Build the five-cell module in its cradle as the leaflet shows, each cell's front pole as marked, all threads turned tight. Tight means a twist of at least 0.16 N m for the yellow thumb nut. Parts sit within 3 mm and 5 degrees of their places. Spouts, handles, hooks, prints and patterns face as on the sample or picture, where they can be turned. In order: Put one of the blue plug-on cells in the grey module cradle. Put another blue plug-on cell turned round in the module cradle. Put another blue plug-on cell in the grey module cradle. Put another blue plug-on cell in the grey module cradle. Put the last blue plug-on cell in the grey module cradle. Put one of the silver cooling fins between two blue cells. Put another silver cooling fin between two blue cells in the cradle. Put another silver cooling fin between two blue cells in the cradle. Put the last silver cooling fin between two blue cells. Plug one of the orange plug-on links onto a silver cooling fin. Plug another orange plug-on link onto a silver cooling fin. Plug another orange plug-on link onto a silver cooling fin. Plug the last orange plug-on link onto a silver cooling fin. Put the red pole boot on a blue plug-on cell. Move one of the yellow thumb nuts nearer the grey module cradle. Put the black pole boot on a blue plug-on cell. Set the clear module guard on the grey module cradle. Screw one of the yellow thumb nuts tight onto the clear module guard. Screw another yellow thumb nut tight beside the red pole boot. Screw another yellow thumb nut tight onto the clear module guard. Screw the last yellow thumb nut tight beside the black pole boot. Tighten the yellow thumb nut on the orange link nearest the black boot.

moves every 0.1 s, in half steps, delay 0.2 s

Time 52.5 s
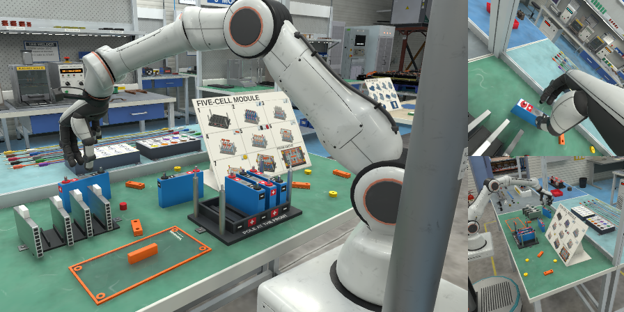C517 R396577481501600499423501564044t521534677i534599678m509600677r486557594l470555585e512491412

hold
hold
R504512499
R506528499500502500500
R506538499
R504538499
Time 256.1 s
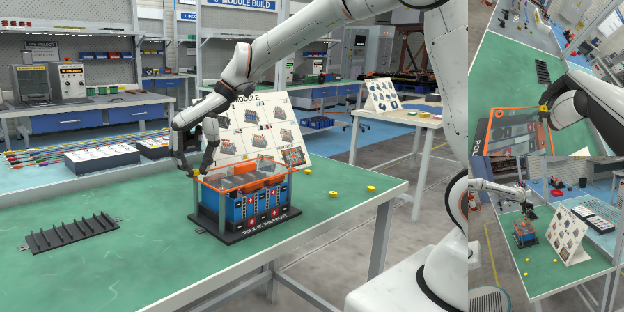C517 R478572458501600499400501496013t522548676i534582678m508583678r486557587l470556578e579471398

R502498500502544500500i496481492m499480490r500501496l500501497
R502498500502540500500l500501497
R502496500502536500500r499502498l500501498
R502498500502536500500
R502498500500538500500
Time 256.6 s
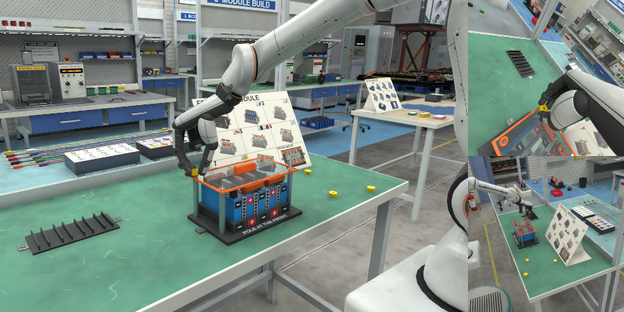C517 R478573458500600499409501541012t521549676i534582677m509583678r486558581l470558573e584468390

R502498500500538500500r500502499l500501499
R502498502500536500500
R502498502502536500500
R502496502502524498500
R502496502502510498500
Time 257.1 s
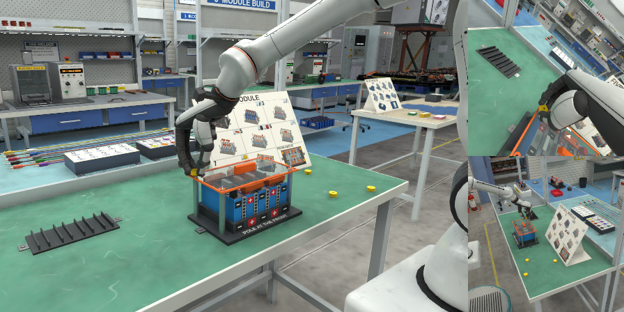C517 R478573458500600499429501570012t520549676i534582677m509583678r486561580l469559572e585467387

R502496502500502500500
hold
hold
R504498501500522500500t506538483i496482493
R504498501500546500500
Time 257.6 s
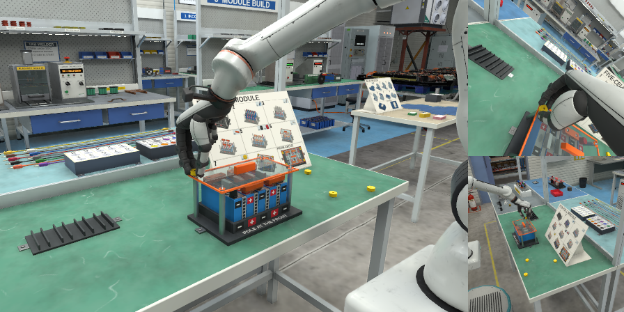C517 R477573458500600499437501578012t520549676i534582677m509583678r486561580l469560572e584468386

R502498502500556500500
R502496502502564500500
R502496502502570498500
R502496502500572498500
R504496501500562498500
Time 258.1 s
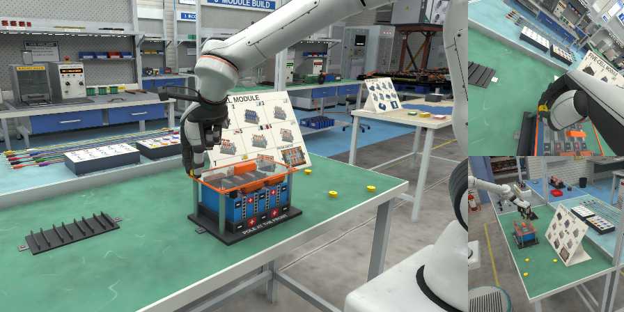C517 R477573458500600500473500596012t521549676i534582678m509583678r486561580l469560572e579469386

R504496501500534498500
hold
hold
R504496501500530500500
R504496501500560500500
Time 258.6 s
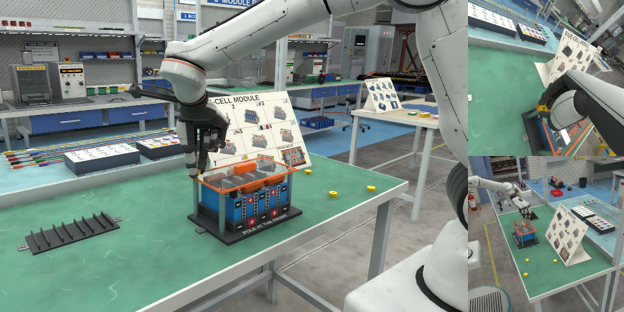C517 R477573458500600500516500599012t521549676i534582678m509583678r486561580l469560572e568473388

R504496501500572498500
R504496501498574498500
R504496501498572500500
R504496501498568500500
R504496501498542498500
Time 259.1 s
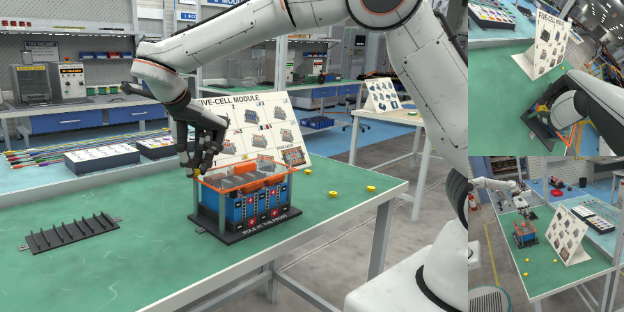C517 R477573458500600501562499579012t522549676i534582678m509583678r486561580l469560572e555481393

hold
hold
hold
R506496501498528500500
R506496501500558500500m498479489
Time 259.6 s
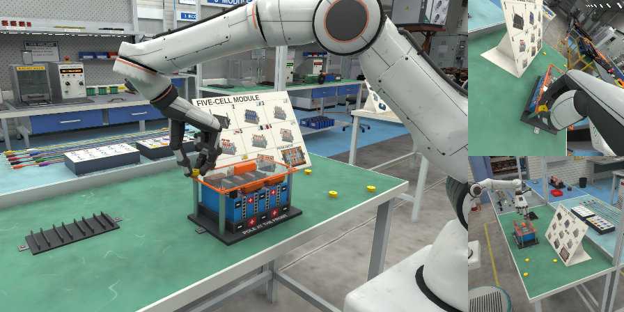C517 R477573458500600500584499554012t521549676i534582677m509583678r486561580l469560572e547489397

R506496501498566500500
R506496501498562500500
R506496499498540500500
hold
R506496499498502500500
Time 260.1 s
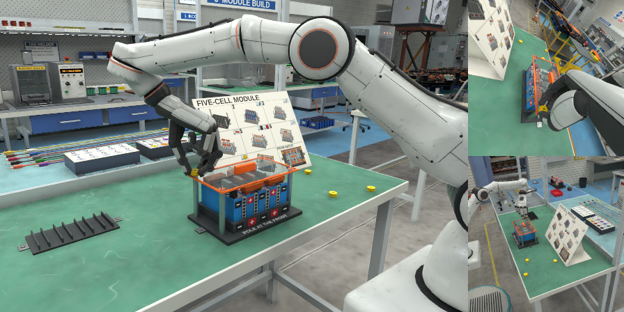C517 R477573458501600501600499508012t521548676i533581677m508582677r486561580l469560572e538503405

hold
hold
Rt504532488i498486495m500485492
R506494499t501513496i499495498m500494497
R506492499t500499500i500501500m500501500
R506492499t500499500
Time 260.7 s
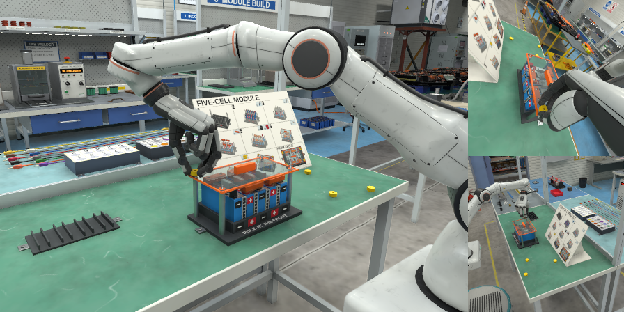C517 R477573458501600501600499505012t521548676i534581677m508582677r486561580l469560572e537503406

Rt500499500i499502500m500501500
R504494499498494500500t500499500i500502500m500502500
R504496499498472500500t500497499i500506500m500506500r500499501l500499501
R504498499498450500500t500493499i500509500m500510500r500499502l501498505
R503498497500436502500t500493500m501508500r500497509
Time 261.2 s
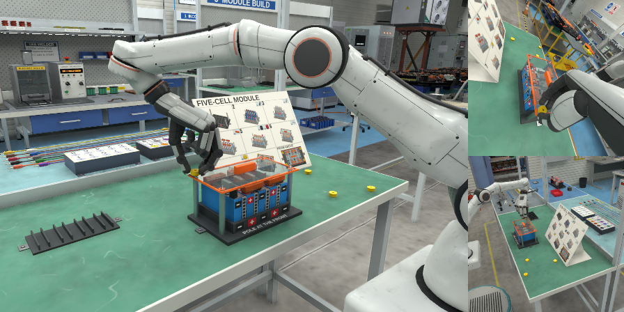C517 R478572458501600500600499510019t521544677i533584678m508585678r486561580l469560572e538503406

R502498498500430502500t500496500r500498506l501498508
R502496498500428502500t500500501l500499505
R502496498500426500500i500501500r500500503l500500504
R503496497500426500500l500500502
R502498498500428502500t500501500r500500503l501500502
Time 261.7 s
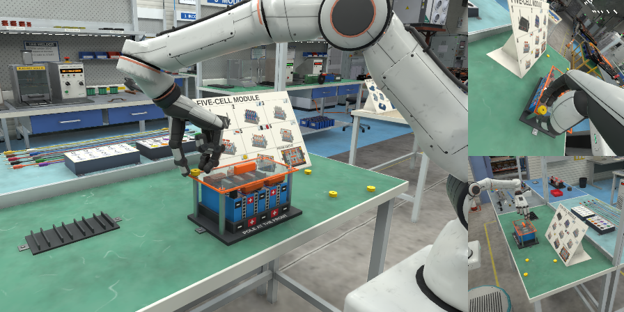C517 R478572458501600499575500566034t521538676i533593678m509594678r486558587l469557580e548487396

R502498498500428502500r500500503l501500502
R503496497500426502500r500500503l501500502
R503496497500428502500r500500503l500499502
R503498497501428504500r500499502l500499501
R503498497501428504500
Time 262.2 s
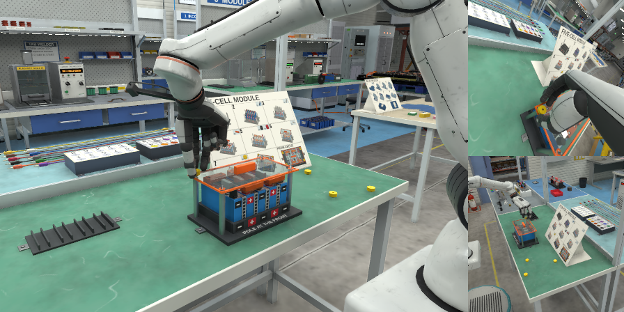C517 R478572458502600499516501599033t521539677i533593678m509594678r486558592l470557584e566474389

R503496497500428502500
R504496499498432502500
R504498499498440502500
R504498499501448504500
R502496500501454504500
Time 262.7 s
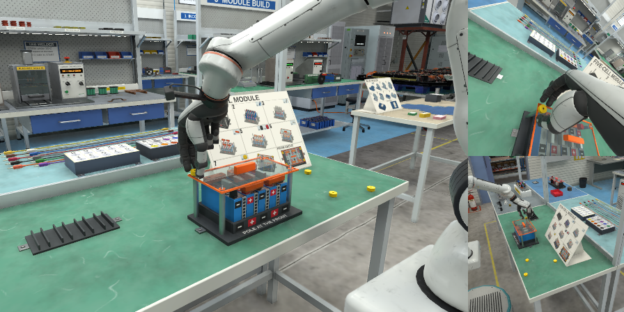C517 R478572458502600499451502587033t521539677i533593678m509594678r486557593l469556584e581468386

R502496502498458502500
R502498502498462502500
R502498502498464502500
R502498502498464502500
R502498502498464502500
